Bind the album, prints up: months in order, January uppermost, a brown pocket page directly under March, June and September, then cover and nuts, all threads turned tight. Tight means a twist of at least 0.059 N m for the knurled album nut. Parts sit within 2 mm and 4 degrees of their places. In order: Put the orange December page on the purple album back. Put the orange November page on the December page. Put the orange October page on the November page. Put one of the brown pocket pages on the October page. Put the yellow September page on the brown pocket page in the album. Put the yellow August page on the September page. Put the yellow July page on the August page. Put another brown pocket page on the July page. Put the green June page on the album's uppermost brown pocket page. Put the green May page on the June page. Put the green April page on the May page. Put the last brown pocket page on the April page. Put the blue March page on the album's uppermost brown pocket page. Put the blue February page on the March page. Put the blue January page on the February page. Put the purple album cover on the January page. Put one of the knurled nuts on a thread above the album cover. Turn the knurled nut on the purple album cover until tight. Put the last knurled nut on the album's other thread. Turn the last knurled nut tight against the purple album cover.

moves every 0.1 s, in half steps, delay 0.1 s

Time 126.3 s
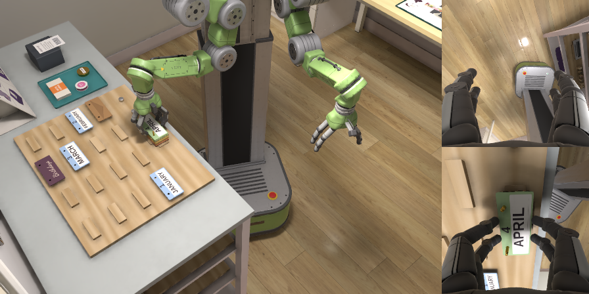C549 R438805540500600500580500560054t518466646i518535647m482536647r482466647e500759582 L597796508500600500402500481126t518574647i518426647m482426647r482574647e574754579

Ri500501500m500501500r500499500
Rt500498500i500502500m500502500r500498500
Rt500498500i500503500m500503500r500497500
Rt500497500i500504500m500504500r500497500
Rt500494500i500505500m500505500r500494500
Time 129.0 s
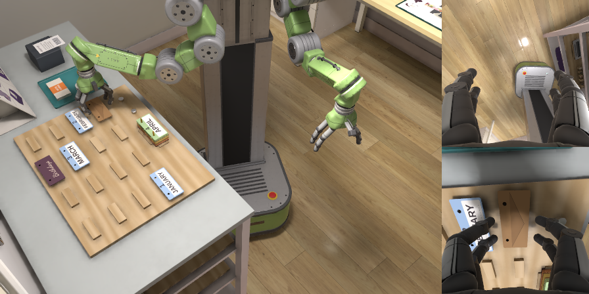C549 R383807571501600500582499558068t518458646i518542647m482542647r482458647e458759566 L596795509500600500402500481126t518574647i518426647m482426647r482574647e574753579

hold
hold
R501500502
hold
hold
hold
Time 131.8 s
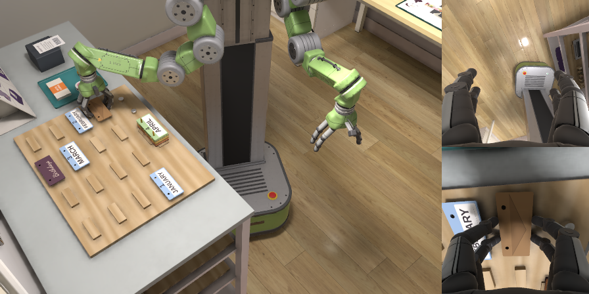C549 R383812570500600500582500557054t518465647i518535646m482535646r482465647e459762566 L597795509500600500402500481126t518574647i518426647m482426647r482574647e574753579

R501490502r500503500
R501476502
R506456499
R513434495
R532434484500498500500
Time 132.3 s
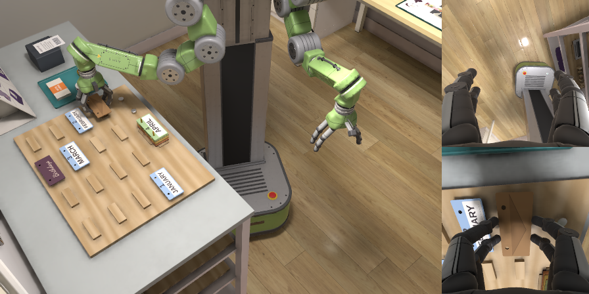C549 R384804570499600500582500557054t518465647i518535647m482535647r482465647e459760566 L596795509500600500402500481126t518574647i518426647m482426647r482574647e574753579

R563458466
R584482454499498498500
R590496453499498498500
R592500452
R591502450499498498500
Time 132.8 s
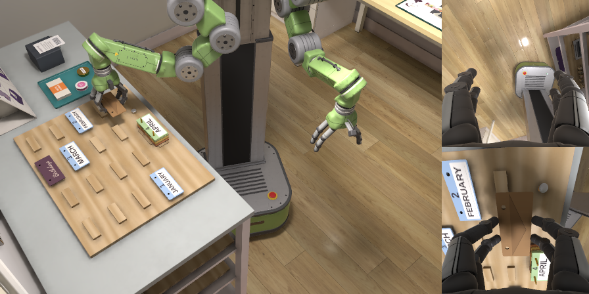C549 R405796558498600500581501558054t518465647i518535647m482535647r482465647e479756566 L597796508500600500402500481126t518574647i518426647m482426647r482574647e574753579

R589504451498496497500
R590504453
R590502453499498498500
R590502453499498498500
R580502459
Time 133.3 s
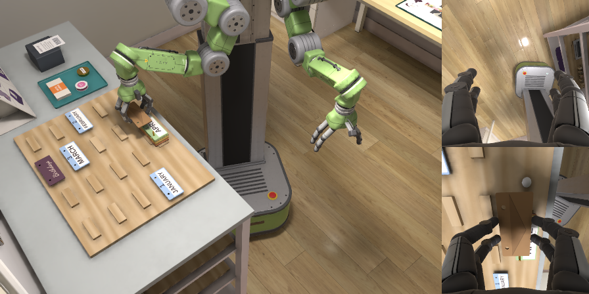C549 R427797546499600500580501560054t518465647i518535647m482535647r482465647e494757572 L597796508500600500402500481126t518574647i518426647m482426647r482574647e574753579

R559502471
R536502482
hold
R502502499
hold
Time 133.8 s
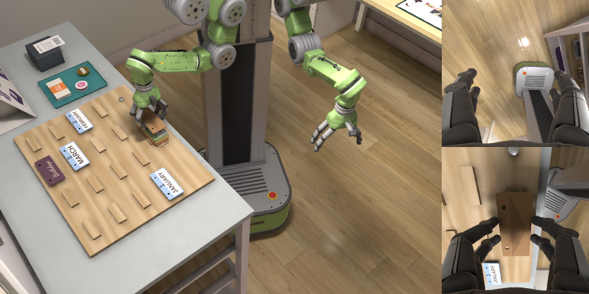C549 R438797540499600500580501560054t518465647i518535647m482535647r482465647e499757581 L597795509500600500402500481126t518574647i518426647m482426647r482574647e574753579

hold
hold
R500502500
R500504500
R498510501500498500500
R498514501
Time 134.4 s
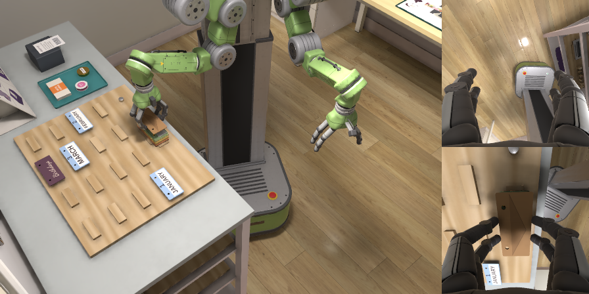C549 R438798540500600500580500561054t518465647i518535647m482535647r482465647e499757581 L597796509500600500402500481126t518574647i518426647m482426647r482574647e574753579

R500516500
R500516500
R499520503
R501522502
R500516500
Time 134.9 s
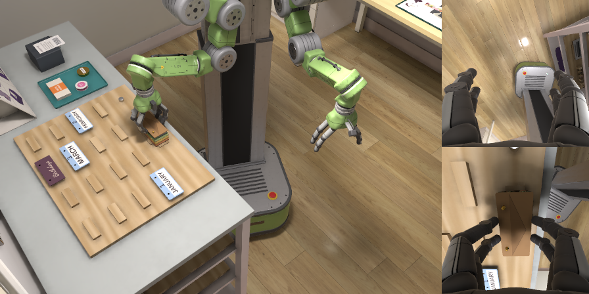C549 R438804540500600500579500561054t518465647i518535647m482535647r482465647e500760581 L597796509500600500402500481126t518574647i518426647m482426647r482574647e574753579

R500506500
hold
hold
hold
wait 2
Rt500501500i500499500m500499500r500502500
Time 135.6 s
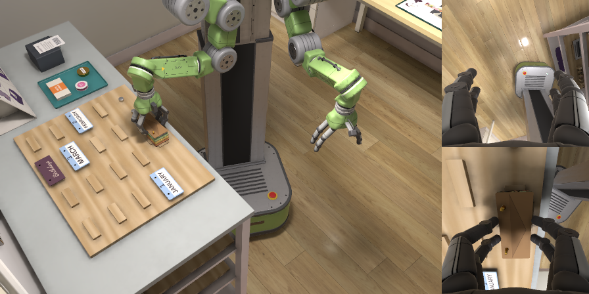C549 R438804540500600500579500561054t518465647i518535647m482535647r482465647e500761582 L597796509500600500402500481126t518574647i518426647m482426647r482574647e574753579

Rt500501500i500499500m500499500r500501500
Rt500499500i500501500m500501500r500499500
Rt500498500i500502500m500502500r500498500
Rt500497500i500503500m500503500r500497500
Rt500497500i500503500m500503500r500497500
Rt500495500i500505500m500506500r500495500
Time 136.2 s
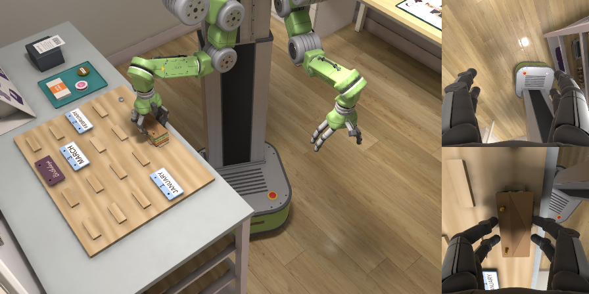C549 R438804540500600500579500561059t518463647i518537647m482537647r482463647e500761582 L597796509500600500402500481126t518574647i518426647m482426647r482574647e574753579

hold
Rm500503500
Ri500502500
hold
hold
R498486501
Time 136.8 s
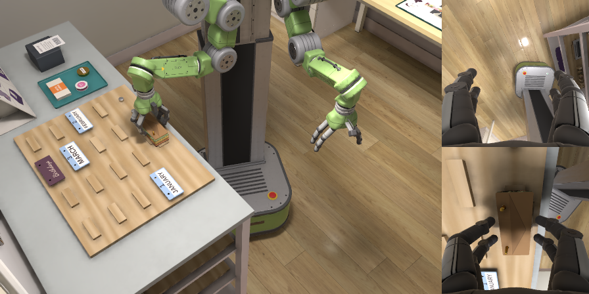C549 R438804540500600500579500561068t518458647i518542647m482542647r482458647e500761582 L597796508500600500402500481126t518574647i518426647m482426647r482574647e574753579

R500464500
R480458493
R444468479
R417482467
R402494462
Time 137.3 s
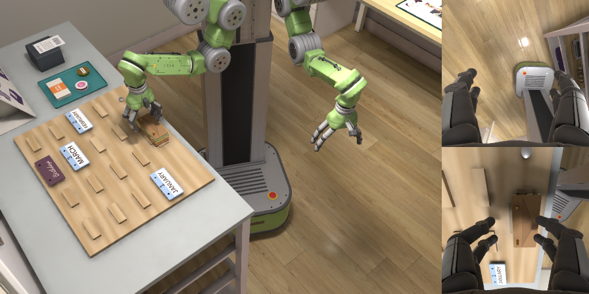C549 R430797537500600500579500561068t518458647i518542647m482542647r482458647e494758577 L597796509500600500402500481126t518574647i518426647m482426647r482574647e574753579

R399502461500500500500
R402508462
R402512462
R402514462
R402516462
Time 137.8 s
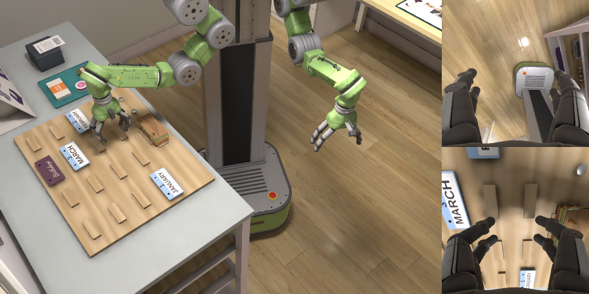C549 R403799526501600500579499561068t518458647i518542647m482542647r482458647e470758562 L597795508500600500402500481126t518574647i518426647m482426647r482574647e574753579

R402518462
R402518462
R403518464
R418520469
R443522477
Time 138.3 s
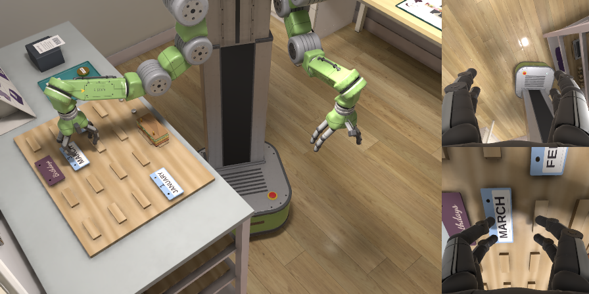C549 R375804515501600501579498561068t518458647i518542647m482542647r482458647e442757548 L596795508500600500402500481126t518574647i518426647m482426647r482574647e574753579

R470518487
R489508497
hold
hold
hold
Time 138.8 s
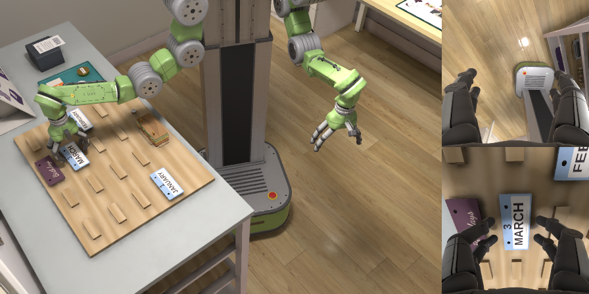C549 R371807513500600500579500561068t518458647i518542647m482542647r482458647e438757547 L597796508500600500402500481126t518574647i518426647m482426647r482574647e574753579

hold
hold
hold
hold
hold
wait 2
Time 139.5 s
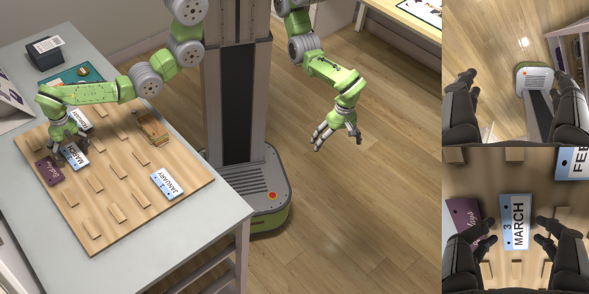C549 R371807513500600500579500561068t518458647i518542647m482542647r482458647e439758547 L597795508500600500402500481126t518574647i518426647m482426647r482574647e574753579

hold
R504508502
R505520501500498500500
R504520500
R503512501
R501506502
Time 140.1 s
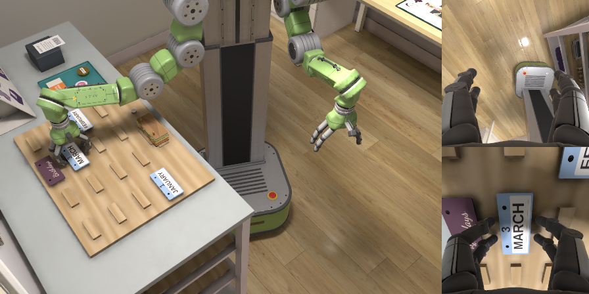C549 R371811513500600500579500562068t518458647i518542647m482542647r482458647e439759547 L597795508500600500402500481126t518574647i518426647m482426647r482574647e574753579

hold
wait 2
Rt500506500i500494500m500494500r500506500
Rt500511500i500489500m500489500r500511500
Rt500502500i500497500m500497500r500503500
Rt500502500i500496500m500496500r500504500
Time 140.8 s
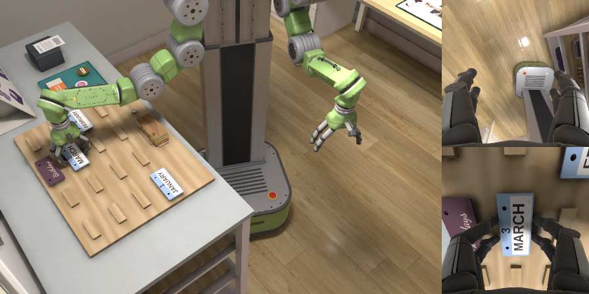C549 R371811513500600500579500562055t518465647i518536647m482535647r482465647e439759547 L597795508500600500402500481126t518574647i518426647m482426647r482574647e574753579

Rt500502499i500497499m500497499r500503499
hold
hold
Ri500497500m500497500
R504490502
R504474502
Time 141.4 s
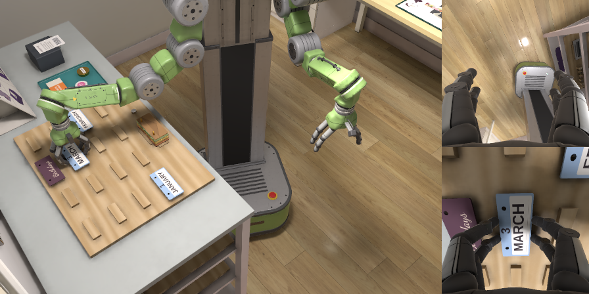C549 R371811513500600500579500562054t518465646i518535646m482535646r482465646e439759547 L596795508500600500402500481126t518574647i518426647m482426647r482574647e574753579

R505454504
R511434507
R534436515
R566458527
R588480537
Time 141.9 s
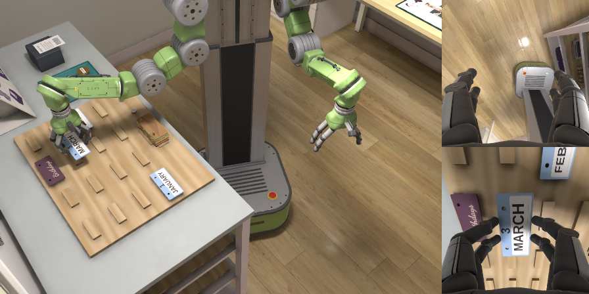C549 R379797516500600500579501562054t518465646i518535647m482535647r482465646e445756550 L596795508500600500402500481126t518574647i518426647m482426647r482574647e574753579

R595492540e583502540 Le500502500
R595498540
R595502540502502499500
R594504538
R594502538
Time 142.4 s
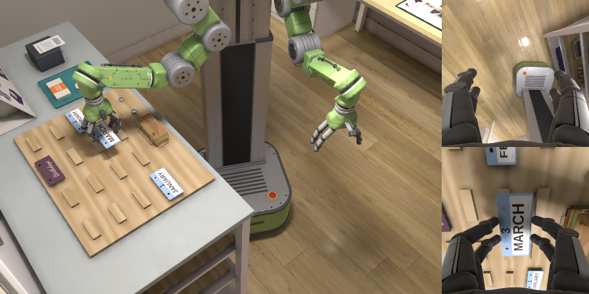C549 R402796526499600500579501561054t518465646i518535647m482535647r482465646e464757559 L597796508500600500402500481126t518574647i518426647m482426647r482574647e574753579

R595502540
R595502540
R592502539
R592504539e582484554 Le500502500
R580504535e570490550
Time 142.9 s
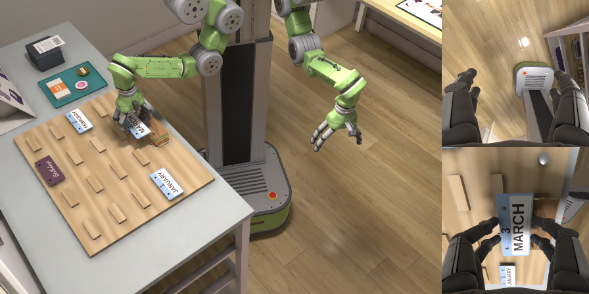C549 R429797537499600500579501561054t518465646i518535647m482535647r482465646e492756576 L597796509500600500402500481126t518574647i518426647m482426647r482574647e574753579

R562502527e549496537
R537500516 Le499494503
R515500505
hold
R498502501
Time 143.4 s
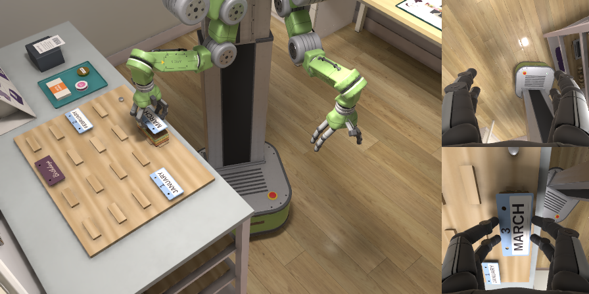C549 R438797540499600500579500561054t518465646i518535647m482535647r482465646e500755582 L597796509500600500402500481126t518574647i518426647m482426647r482574647e574753579

R499500503499500498500
hold
hold
hold
hold
hold
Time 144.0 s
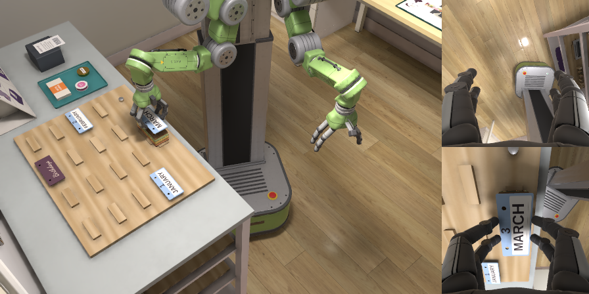C549 R438797541500600500579500561054t518465646i518535647m482535647r482465646e500755581 L597796509500600500402500481126t518574647i518426647m482426647r482574647e574753579

R497502499
hold
R497502499
hold
hold
R499502503
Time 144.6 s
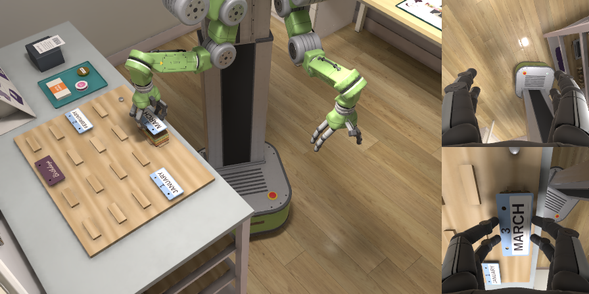C549 R438797540500600500579500561054t518465646i518535647m482535647r482465646e499756581 L597796508500600500402500481126t518574647i518426647m482426647r482574647e574753579

R498504504
R498508504
R498512501
R500514500
R500516500
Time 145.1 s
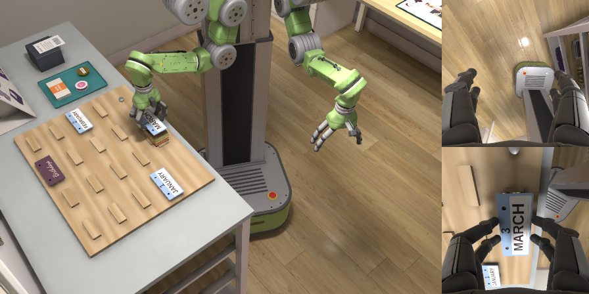C549 R438800540500600500579500561054t518465646i518535647m482535647r482465646e500757581 L597796509500600500402500481126t518574647i518426647m482426647r482574647e574753579

R499518503
R498516501
R500510500
R501506502
hold
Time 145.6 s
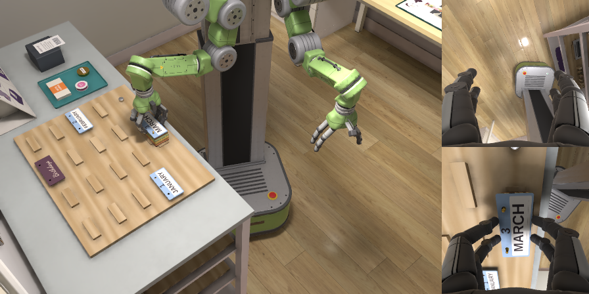C549 R438803540500600500579500561054t518465646i518535647m482535647r482465646e500759581 L597796508500600500402500481126t518574647i518426647m482426647r482574647e574753579

hold
hold
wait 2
Rt500501500i500498500m500498500r500501500
Rt500499500i500499500m500499500r500501500
Ri500501500m500501500r500499500
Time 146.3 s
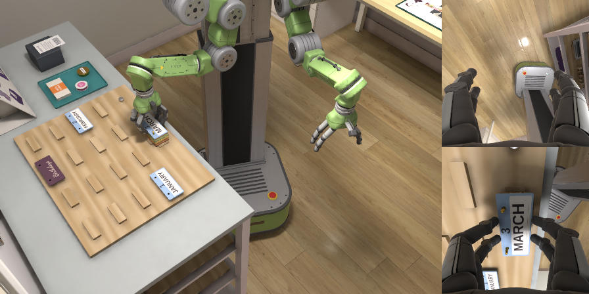C549 R438804541500600500579500561054t518465646i518535647m482535647r482465646e500759581 L597796508500600500402500481126t518574647i518426647m482426647r482574647e574753579

Rt500498500i500502500m500502500r500498500
Rt500498500i500503500m500503500r500497500
Rt500497500i500504500m500504500r500497500
Rt500495500i500505500m500506500r500495500
hold
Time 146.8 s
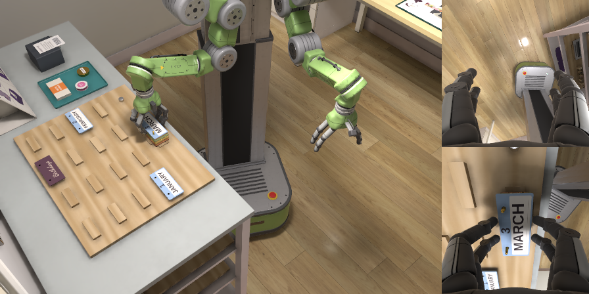C549 R438804541500600500579500561060t518462646i518538647m482538647r482462646e500759581 L597796508500600500402500481126t518574647i518426647m482426647r482574647e574753579

Ri500503500m500503500
hold
Rr500499500
hold
R500486500
R498466501
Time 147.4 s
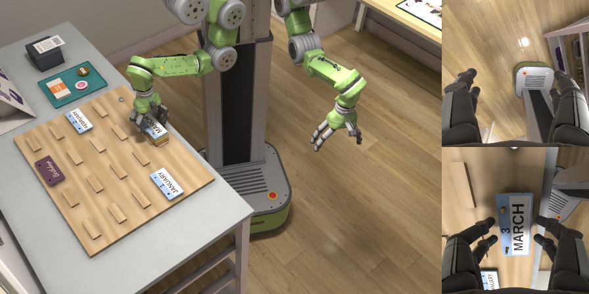C549 R438802541500600500579500561068t518458646i518542647m482542647r482458646e500758581 L597796508500600500402500481126t518574647i518426647m482426647r482574647e574753579

R476460507
R439470514
R411484519
R397494522
R394500524501500502500
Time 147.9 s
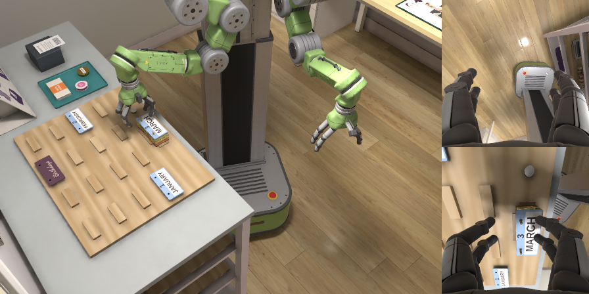C549 R424796544501600500579500561068t518458646i518542647m482542647r482458646e493755573 L597796509500600500402500481126t518574647i518426647m482426647r482574647e574753579

R394502524
R396506523
R396512523
R397518522
R397520522
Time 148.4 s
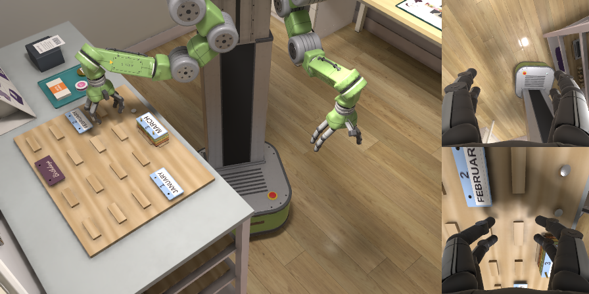C549 R392799550501600500579499561068t518458646i518542647m482542647r482458646e465756563 L597795508500600500402500481126t518574647i518426647m482426647r482574647e574753579

R397522522
R399524521
R416524518
R441526513
R467520507
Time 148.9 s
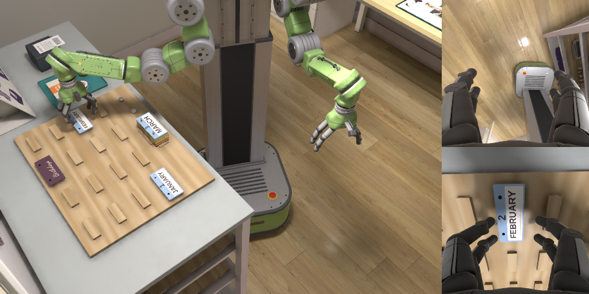C549 R368806556501600500579499561068t518458646i518542647m482542647r482458646e443756562 L596795508500600500402500481126t518574647i518426647m482426647r482574647e574753579

R488510503
hold
hold
R502498499
hold
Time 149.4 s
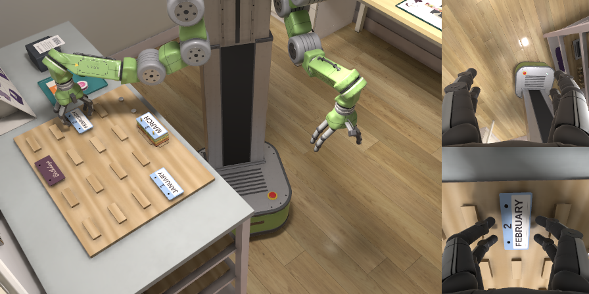C549 R367807556500600500579500561068t518458646i518542647m482542647r482458646e442757563 L597795508500600500402500481126t518574647i518426647m482426647r482574647e574753579

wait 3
R503498501
R505498501
hold
R503498501
hold
hold
R501510502
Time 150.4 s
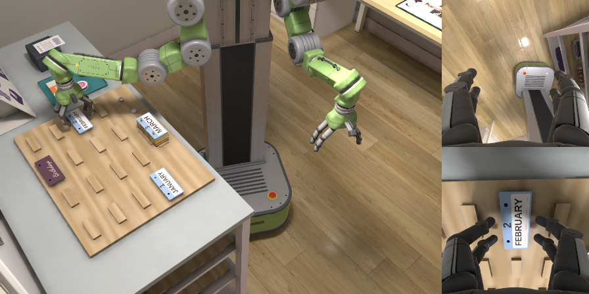C549 R367807556500600500579500561068t518458646i518542647m482542647r482458646e443757562 L597795508500600500402500481126t518574647i518426647m482426647r482574647e574753579

R504522502500502500500
R504520502
R501514502
hold
hold
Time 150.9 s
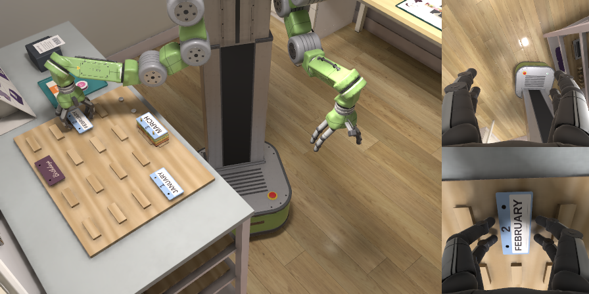C549 R367811556500600500580500560068t518458646i518542647m482542647r482458646e443758563 L597795508500600500402500481126t518574647i518426647m482426647r482574647e574753579

hold
Rt500506500i500494500m500495500r500506500
Rt500511500i500489500m500489500r500511500
Rt500502500i500497500m500497500r500503500
Rt500502500i500497500m500496500r500503500
Rt500502500i500498500m500498500r500502500
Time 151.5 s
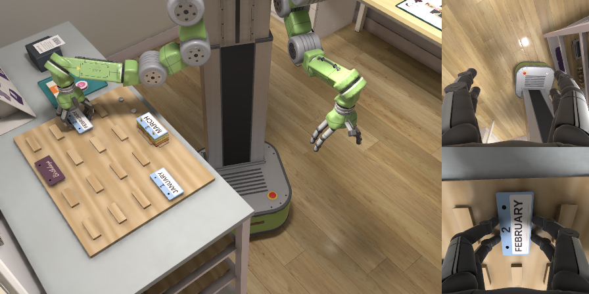C549 R367811556500600500580500560055t518465646i518536647m482536647r482465647e443759563 L597795508500600500402500481126t518574647i518426647m482426647r482574647e574753579

Ri500496500m500496500r500504500
hold
hold
R501492502i500497499m500497499
R501478502
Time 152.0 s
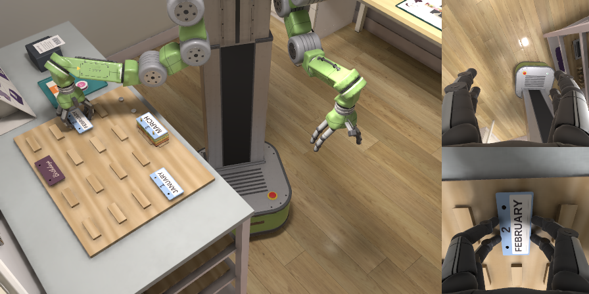C549 R367811556500600500580500560054t518466647i518535647m482535647r482465647e443759563 L597795508500600500402500481126t518574647i518426647m482426647r482574647e574753579

R507456500
R515432498
R537434492
R568458486
R593482481
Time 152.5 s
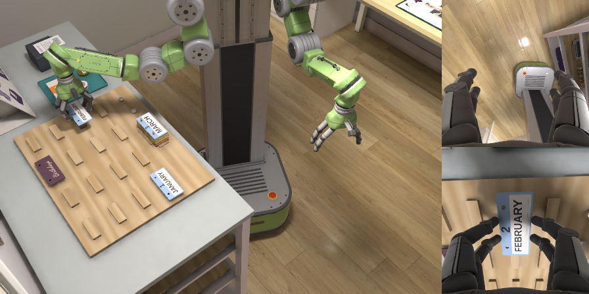C549 R373798555499600500580501560053t518465647i518535646m482535646r482465647e450754562 L596795509500600500402500481126t518574647i518426647m482426647r482574647e574753579

R601494479
R601500479
R599502480
R599502480
R599502480
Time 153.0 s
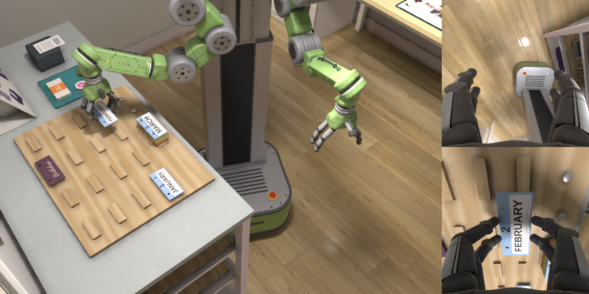C549 R399797549499600500580501560053t518465647i518535646m482535646r482465647e474756565 L597795508500600500402500481126t518574647i518426647m482426647r482574647e574753579

R599502480499498498500
R602502481
R602502481
R597504481
R582504483
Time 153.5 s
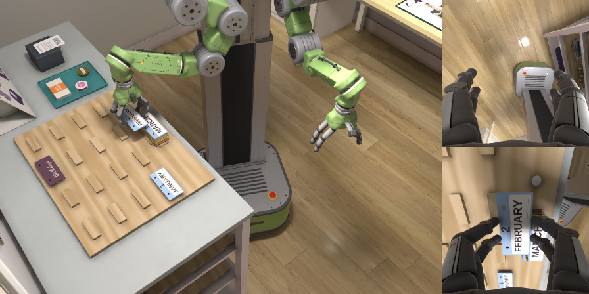C549 R424797543498600500579501561053t518465647i518535646m482535646r482465647e492756572 L597796508500600500402500481126t518574647i518426647m482426647r482574647e574753579

R564502486
R540502493
hold
R503502501
hold
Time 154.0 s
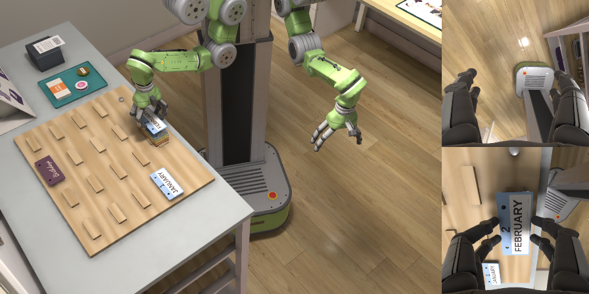C549 R438797540499600500579501561053t518465647i518535646m482535646r482465647e500756581 L597795509500600500402500481126t518574647i518426647m482426647r482574647e574753579

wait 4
R498500501
hold
hold
hold
R500502500
R499506498
R497508499
